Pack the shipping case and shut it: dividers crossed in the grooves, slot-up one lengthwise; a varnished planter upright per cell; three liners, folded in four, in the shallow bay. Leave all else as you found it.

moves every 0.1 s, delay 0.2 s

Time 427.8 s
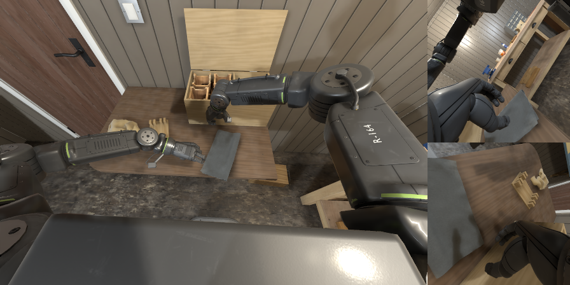C558 R507628362546583532412546508043t512512604i519567605m505567606r492533556l482533550e565551312 L485631313546588510413541527025t513480604i520442605m506442605r491466555l482467550e387575280 E503557

R506494496499502504500 L502489502499497504500t500502500i500498500m500498500
R508491494499503505500 L503485504498496506500
R510489493498503507500 L503481506497496508500t500503500i500497500m500497500
R512487492498504508500 L504477507497495510500
R515486492498505509500 L504474508496494511500t500503500i500497500m500497500
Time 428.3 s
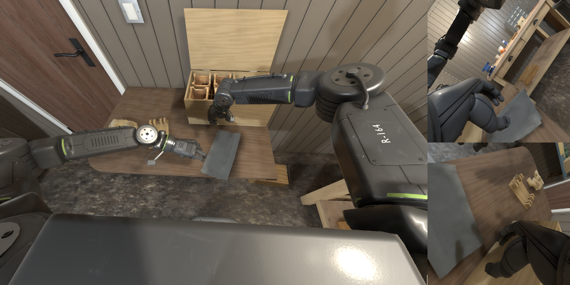C558 R509626360542586530409541509043t512512604i519567605m505567606r492533556l482533550e570550311 L485627315539591510410536523029t512482604i520440605m506440605r491466555l482467550e387571283 E503557

R517484490497506511500 L506471509496493513500t500503500i500497500m500497500e508469520
R519482489497506512500 L507471510495492514500i500497500e511468522
R521482486496506513500 L510474511496491514500t500503500i500497500m500497500e515468524
R524482485496506513500 L511480512496488512500t500503500i500497500
R530481481496507511500 L512487510496485509500m500498500
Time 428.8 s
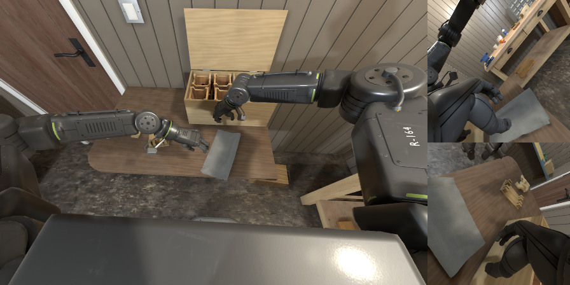C558 R516619356529593523405525516043t512512604i519567605m505567606r492533556l482533550e583548306 L487615319520598507402519511038t512486604i520435605m506435605r491466555l482467550e390559290 E503557

R535481478496507508500 L511492508496483505500t500503500i500498500m500498500
R539481475497507506500e543491471 L511496506497481503500i500498500m500498500
R540482474497507506500e542492468 L510498505498480502500t500502500i500498500m500498500
R541483473496507506500e541494465 L511500505498480502500i500498500
R541483473496507506500e537497464 L512501505498480501500t501502500i500498500m500498500
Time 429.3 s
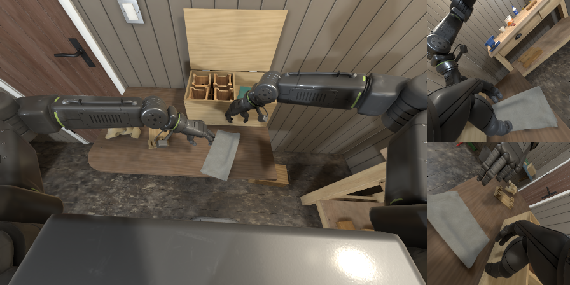C558 R529612348520597517404516524043t512512604i519567605m505567606r492533556l482533550e601545296 L490613323511599506401512488044t512489604i520432605m506432605r491466555l482467550e395553296 E503557

R541484473496506505500 L513502506498480501500
R541484473496506505500 L513503507498480501500t500502500i500498500m500498500
R541484473496506505500 L513504507498480501500t500502500
R541483473496507506500 L513504507498480501500t500502500i500498500m500498500e517511512
R541483473496507506500 L513504507498480501500e517510512
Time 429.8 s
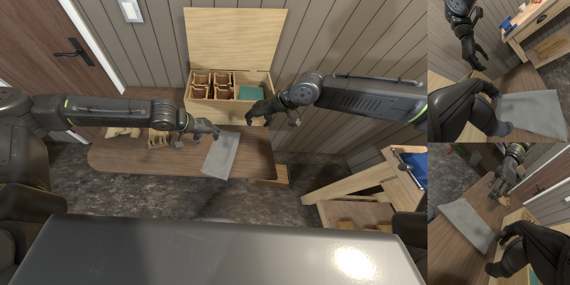C558 R545605337513599511406509532043t512512604i519567605m505567606r492533556l482533550e616544279 L495613326507600505409509460049t513491604i520430605m506430605r491466555l482467550e399555300 E503557

R541484473496507505500 L513504507498480501500t500502500i500498500m500498500
R539485474496506505500 L513505506498480501500
R536486476496505505500 L513505507498480502500t500502500i500498500m500498500
R533487479496505504500 L512505506498480502500
R529488481497504504500 L512505506499480502500t500502500i500498500m500498500
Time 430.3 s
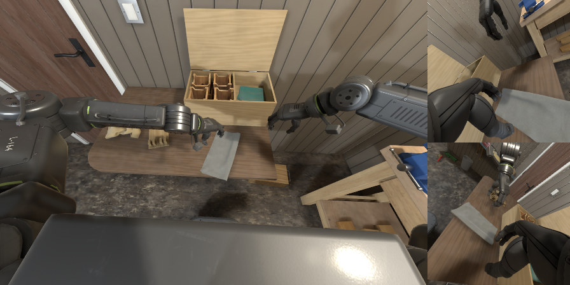C557 R561599327505600505409503541043t512512604i519567605m505567606r492533556l482533550e626547259 L500616329504600503424505436054t513494604i520427605m506428605r491466555l482467550e406561305 E503557

R524490484497504503500 L511506506499480501500
R519492486498503502500 L510507506499480501500t500502500m500498500
R514494490498502502500 L510509505498481501500t500502500i500499500
R510495492499502501500 L510513505498482502500i500499500e526511509
R506496495 L511522504499484501500e525515507
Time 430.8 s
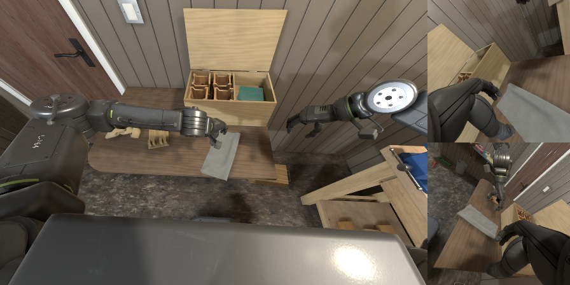C557 R572595320500600501411500545043t512512604i519567605m505567606r492533556l482533550e629549247 L506620332501600501447501415059t513496604i520425605m506425605r491466555l482467550e416566309 E503557

R504497496 L511532504500486501500e524520504
L509537503500489500500e520524500
L506537502500491500500e517524498
L504533500500493500500e513521497
L503528499501494500500e511518497
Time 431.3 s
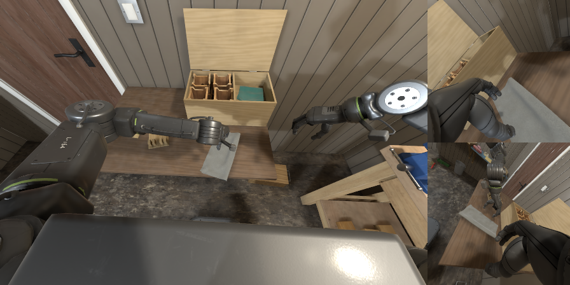C558 R573594319500600501411500546043t512512604i519567605m505567606r492533556l482533550e629549244 L509631334500600499462499407059t513497604i520425605m506425605r491466555l482467550e425574311 E503557

L502523500
L501520500501497500500
L500518499
L499517499
L499516499500500499500
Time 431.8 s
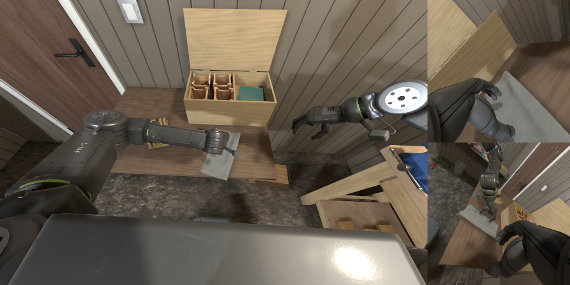C558 R573594319500600501411500546043t512512604i519567605m505567606r492533556l482533550e629549244 L511642334499600500468500405059t513497604i520425605m506425605r491466555l482467550e429580310 E503557

L499517499
L499516499
L499516499
L499513499
L499510499
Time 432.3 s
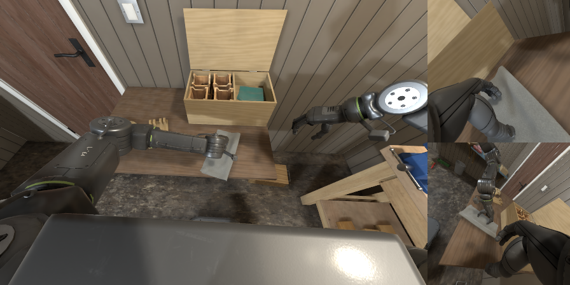C558 R573594319500600501411500546043t512512604i519567605m505567606r492533556l482533550e629549244 L511650334500600500468500405059t513497604i520425605m506425605r491466555l482467550e429584308 E503557

L499506499
L499503499
hold
hold
hold
Lm499499501
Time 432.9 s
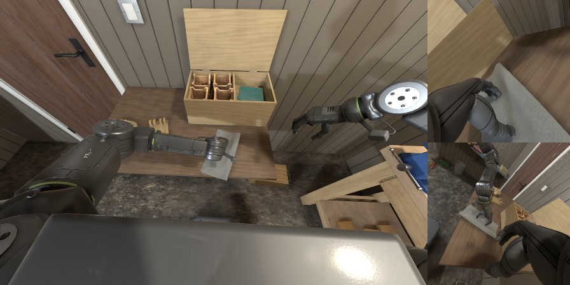C557 R573594319500600501411500546043t512512604i519567605m505567606r492533556l482533550e629549244 L511651334500600500468500405060t512497604i520425605m505425605r491466555l482467550e430586307 E503557

R498499499
R497499499
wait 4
Lt500494500i500505500m500505500
hold
Lt500494500i500505500
Lt500494500i500505500m500505500
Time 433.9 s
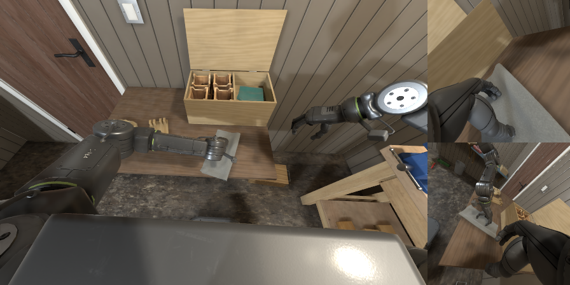C557 R573594319500600501411500546043t512512604i519567605m505567606r492533556l482533550e629549245 L511651334500600500468501405056t512495604i520427605m505426605r491466555l482467550e430586307 E503557

Li500505500m500505500
Lt500495500i500505500m500505500
Lt500496500i500505500m500505500
Lt500496500i500505500m500505500
Lt500496500i500505500m500505500
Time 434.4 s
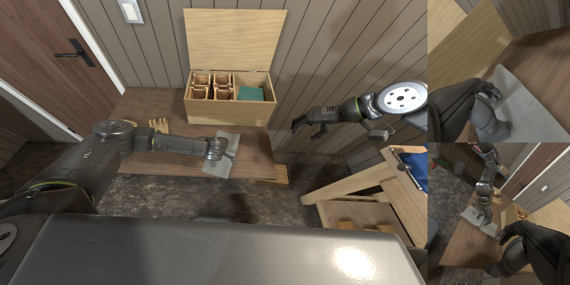C557 R573594319500600501411500546043t512512604i519567605m505567606r492533556l482533550e629549245 L511651334500600500468500405043t512489604i520433605m505432605r491466555l482467550e430586307 E503557

Lt500496500i500505500m500505500
Lt500496500i500505500m500504500
Lt500496500i500505500m500504500
Lt500496500i500505500m500504500
Lt500496500i500505500m500504500
